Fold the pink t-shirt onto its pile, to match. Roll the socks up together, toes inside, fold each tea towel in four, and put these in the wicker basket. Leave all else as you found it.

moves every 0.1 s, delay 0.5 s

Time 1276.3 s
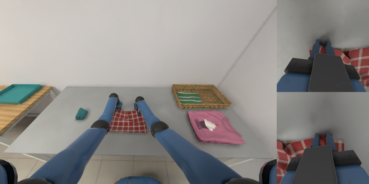C542 R499699403496594533599500514021e528624311 L448700404503598520598501481020e445625315 E500542

R501504500500500499497 L500505499500500500497
hold
R501504500500500500497 L500505499499500499497
hold
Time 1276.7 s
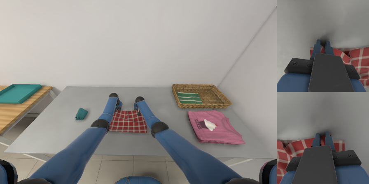C542 R499699403495594533599500514016e528624311 L448699404503598520598501481015e445625315 E500542

R502504500499500500497 L501505499499500500497
hold
R501504500499500499497
L500505499
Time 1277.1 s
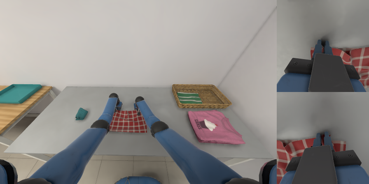C542 R499699403496594533599500514011e528624311 L448700404503598520598501481008e445625315 E500542

L500505499500500500497
R501504499500500500500
hold
R501504500500500500507 L500505499499500499507
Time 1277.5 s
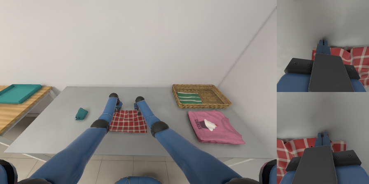C542 R500699403495594533599500514003e528624311 L448700404503598519598501480003e445625315 E500542

hold
hold
hold
hold
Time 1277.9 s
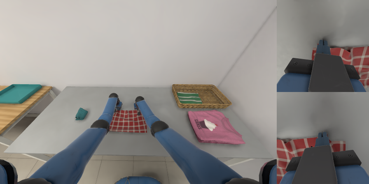C542 R500699403496594533599500514003e528625311 L448699404503598520598501480002e445625315 E500542

hold
hold
R500504499499500499490 L501505499500500500490
hold
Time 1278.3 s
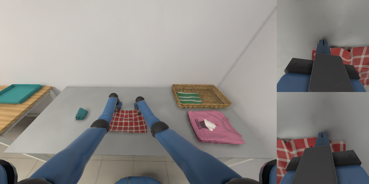C542 R500699403495594533599500514003e528625311 L448700404504598519598500480002e445625315 E500542

R500502500 L500502499
R500500500 L500500499
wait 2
R501499499
hold
R500500500
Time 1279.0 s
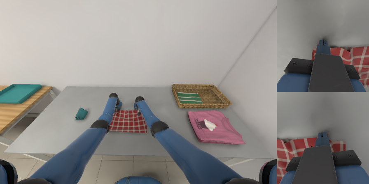C542 R500699403496595532599499514002e528624311 L448699404504598520598500480002e445626314 E500542

hold
hold
hold
R500497498 L500497498501499500500
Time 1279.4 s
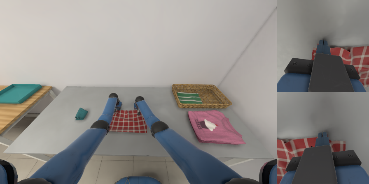C542 R500699402496595532599499514002e528625310 L448699404504598519598500480002e445626314 E500542

R500494496501501501500 L500494497501498500500
R501490493501502501500 L500489494503498500500
R502486491501502500500 L500484492504497499500
R502482489501502500500 L499481489505497499500
R501480487502503501500 L499478488506497499500
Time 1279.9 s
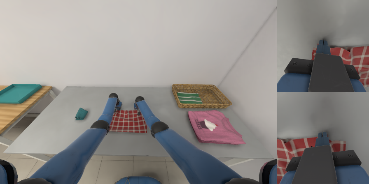C542 R500698402496595532599499514002e528625310 L448699403504598520598500481002e445627313 E500542

R502478487503503501500 L499478486506497499500
R503478487503502500500 L499477487505497499500
R502477487503502500500 L500477487505498500500
R502477487503502500500 L500477487505498500500
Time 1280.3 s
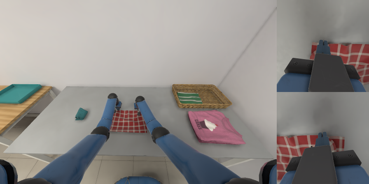C542 R500692398496594534599500511002e530632303 L447692400504597526599500485002e445635305 E500542

R502477487503502500500 L500477487505498499500
R502478487503503500500 L499477487505498499500
R502478486503503500500 L499478486505498500500
R503478486503502500500 L500479486506498500500
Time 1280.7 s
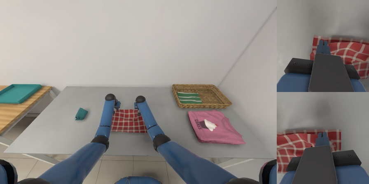C542 R501682393497592539600500508002e532639296 L447682394503594534599500489002e445642296 E500542

R503479485504502500500 L501479485506498500500
R502479484506502500500 L500480484506498500500
R501480483506502500500 L500480483506499499500
R502481482506501500500 L500480482506499499500
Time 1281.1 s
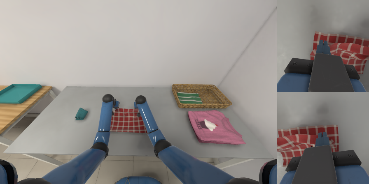C542 R502672387498590543600500504002e533643291 L447672388503591542600500492002e445647289 E500542

R502481482506501500500 L499481482506499500500
R501482482506502500500 L500482482506499500500
R501482482506502500500 L500482482505499500500
R501482481506501500500 L500482482505499500500
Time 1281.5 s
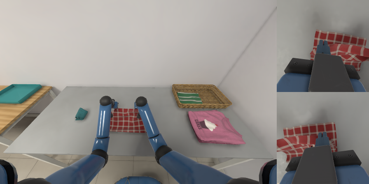C542 R503663380499586550600500501002e533647284 L447663381503586550600500494002e445651281 E500542

R502482481505501500500 L500482481505499500500
R502482481504501500500 L500482480505499500500
R501483480504501499500 L500483480504500500500
R501484480504501499500 L500484480503500499500
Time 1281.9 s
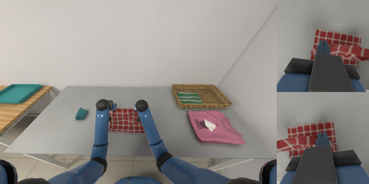C542 R504655372500581559600501499002e534650278 L447655373502581558600500496002e445654274 E500542

R500484480503501500500 L500484480503500499500
R501484480503501500500 L500485480503500500500
R501487482503501500500 L500486482503500500500
R500489484503501500500 L500488484503500500500
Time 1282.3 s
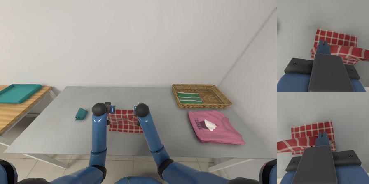C542 R504647363501577564600500498002e535652272 L447647365502577564600501497002e445656268 E500542

R500491488 L500492489
R500495492501500500500 L500495493501500500500
R500498497
L500499499
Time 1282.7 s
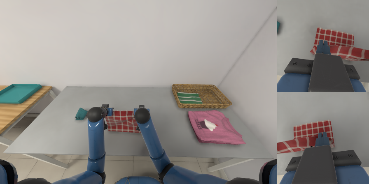C542 R505640354502573568600500497002e535654268 L447640356502574567600500497002e445657263 E500542

hold
hold
hold
hold
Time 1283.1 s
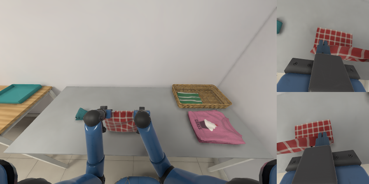C542 R504638351502572570600501497002e535654266 L447638352502572569600500497002e445657261 E500542

hold
hold
hold
hold
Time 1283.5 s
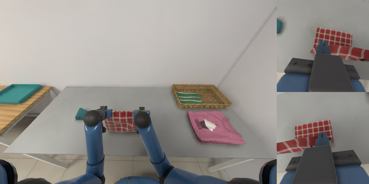C542 R504638351502572570600501497002e535654266 L447638352502572569600500497002e445657261 E500542

hold
hold
R501503501 L500503501
R501506502499500500500 L500507503
R501510504498501500500 L500511505499500500500
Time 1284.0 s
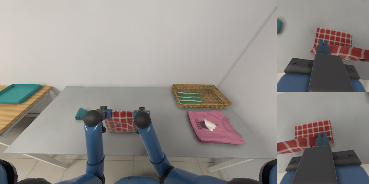C542 R504638351502572570600501497002e535654266 L447638352502572569600500497002e445657261 E500542

R501514506 L500514507498501500500
R501519508498501500500 L500518509498501500500
R501521510497501500500 L500521511498501500500
R501522512497501500500 L501522512498501501500
R502521513497500500500 L501522513497500501500
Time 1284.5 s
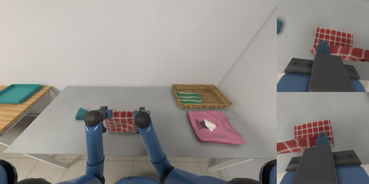C542 R505640352502573569600500496002e536654266 L447641354502573569600500497002e445657260 E500542

R501520513496500500500 L501520514496500500500
R501519515496500500500 L501519516496500500500
R501518516496500500500 L501518516496500500500
R502518516496500500500 L501518516496500500500
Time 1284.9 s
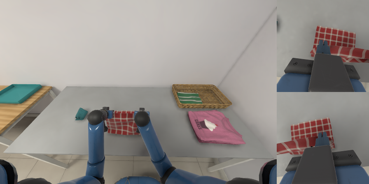C542 R505649356504575566600500494002e538655265 L447649358503575566600500495002e445658259 E500542

R501518516496500500500 L501517517496500500500
R501517517495500500500 L501518517495500500500
R501517517495500501500 L501517517495500500500
R501518517496500501500 L501518517496500500500
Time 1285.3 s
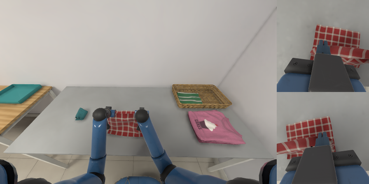C542 R506658363504579561600500494002e538654268 L447658365503579561600500495002e445657263 E500542

R501518516496500500500 L501518517496500501500
R501517516496500500500 L501517516496500501500
R501518516495500501500 L501517516496500500500
R501518516495500501500 L501518516495500500500
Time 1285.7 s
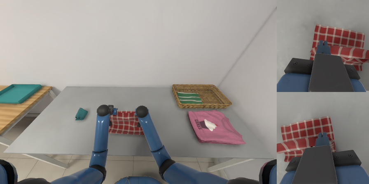C542 R506666370503583555600500494002e537652274 L448666373503583555600500495002e445655270 E500542

R501517516496500500500 L501518517495500500500
R501517516496500500500 L501518517496500500500
R501517516495500500500 L501517517496500500500
R501517516495500500500 L501516516496500500500
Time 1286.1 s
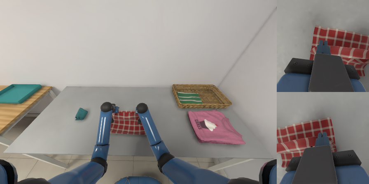C542 R507676379503588548600500495002e536649280 L448676381502587549600500495002e445653277 E500542

R501517517496500500500 L501517516496500500500
R501517517497500501500 L501517517496500501500
R501517517497500501500 L501516517496500501500
R501516516497500500500 L501516517496500500500
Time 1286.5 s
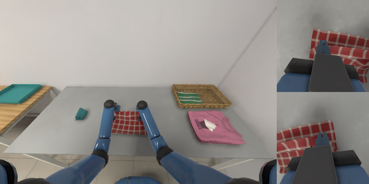C542 R507683385503590543600500494002e535646287 L449683388502590543600500495002e445649285 E500542

R501514514497500500500 L501515515497500500500
R501512512497500500500 L501512512498500500500
R500508509498500500500 L501508508498500500500
R500504505 L500505506
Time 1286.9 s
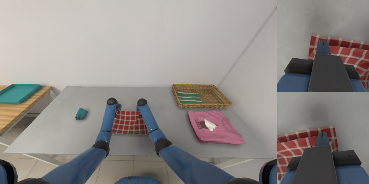C542 R508691393502593537600500495002e533640296 L449691396501593537600501495002e446644294 E500542

R501502502
L500500500
hold
hold
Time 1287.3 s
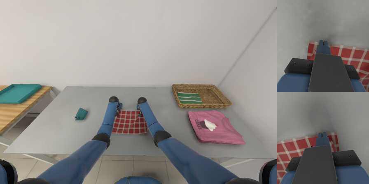C542 R508696398502594533600499495002e532633303 L450696401502594533600500495002e446638302 E500542

R500500500499500500540 L500500500500500500540
R500500500499500500540 L500500500500500500540
R500499500500500500540 L500499500500500500540
R500499499500500500540 L500499500500500500540
R500500499500500500531 L500499499500500500534
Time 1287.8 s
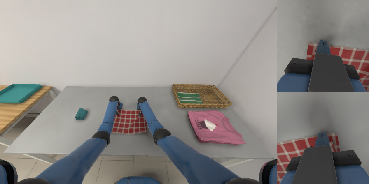C542 R508697399502594533600500495002e532632304 L450697402502594533600500495002e446637303 E500542

R500500500
hold
L500500500
hold
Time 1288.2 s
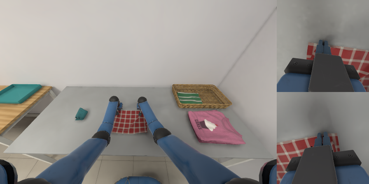C542 R508697399502595532600500495022e532632304 L450697402502594533600500495019e446637303 E500542

hold
hold
hold
R502499500 L498500500
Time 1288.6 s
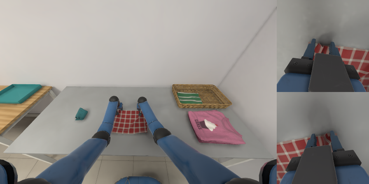C542 R508697399502595532600500495046e532632304 L450697402502594533600500495046e446637303 E500542

R504499500 L495499500
R506499499 L494499500
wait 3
R500497501 L499496500
R500493501 L499493501
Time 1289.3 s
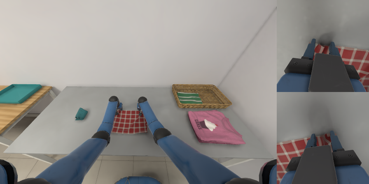C542 R509697399502595532600500495046e533633304 L448697402502594533600500495046e446637303 E500542

R500488500 L500489500
R501485499 L500485499
R503482497 L497481497
R505479495 L495479496
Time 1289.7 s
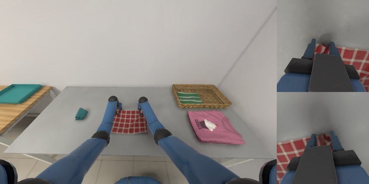C542 R510697399502595532600500495046e533633304 L448697402502594533600500495046e445637303 E500542

R506479492 L494479492
R505482489 L495481489
R504485488 L496485488
R503489488 L497489488
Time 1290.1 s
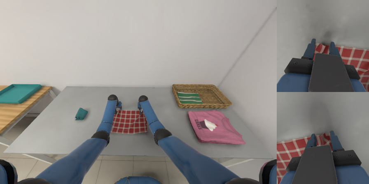C542 R510691399502595532600500495046e533634303 L447691402502594533600500495046e445637302 E500542

R502493491 L497493491
R502496494 L498495494
R501497497
hold
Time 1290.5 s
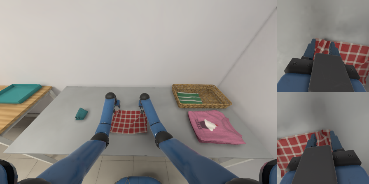C542 R513682394502595532600500495046e535637299 L445682398502594533600500495046e444640299 E500542

hold
hold
hold
B503497505
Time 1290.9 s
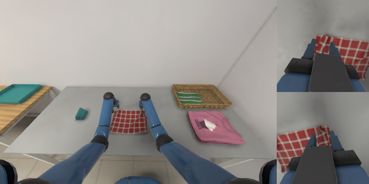C542 R513680391502595532600500495046e536639297 L444680395502594533600500495046e444641297 E500542

B509493515
B516488525
B521484533
B525480540
B528478545
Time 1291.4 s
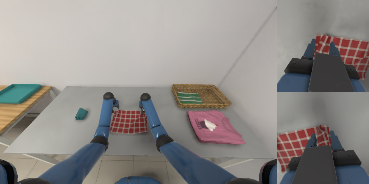C542 R514679391502595532600499495046e536639298 L444680395502594533600500495046e444641298 E500542

B530478547
L500499499 B530478548
B529479546
B526480541
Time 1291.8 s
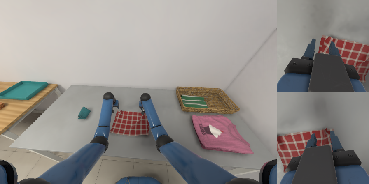C542 R513679391502595532600500495046e536639300 L444680395502594533600500495046e444641298 E500542

B521484534
B516488526
B510492516
hold
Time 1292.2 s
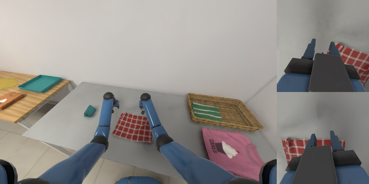C542 R513680391502595532600500495046e535639297 L444680395502594533600500495046e444641297 E500542

hold
hold
hold
hold
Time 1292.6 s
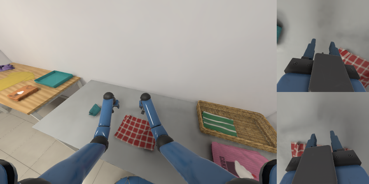C542 R513680391502595532600500495046e535639297 L444680394501595533600500495046e443641297 E500542

R501501501500500500512 L501501500500500500512
R501500499499500500500 L504501497
R501500497498501501500 L508500493499501500500
R502500495497502501500 L513501488498502500500
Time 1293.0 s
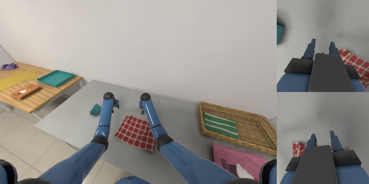C542 R514679392502595532600499495046e536639298 L444680395502594533600500495046e444641298 E500542

R504501494496502501500 L517502484498503500500
R505502493495503502500 L522504480498503500500
R505502492494503502500 L525504476497503499500
R504502491494503502500 L525505473496503499500
